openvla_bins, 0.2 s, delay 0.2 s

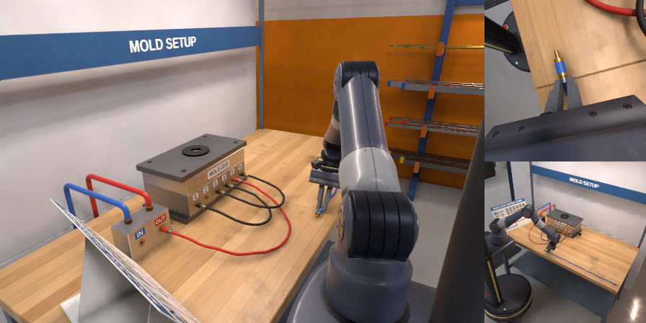R 269 152 1095, -19 98 4, -85 -18 49, 9. Base. Camera 588, -3 -92 -39

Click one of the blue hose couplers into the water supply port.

127 119 124 128 128 128 1 128 128 128
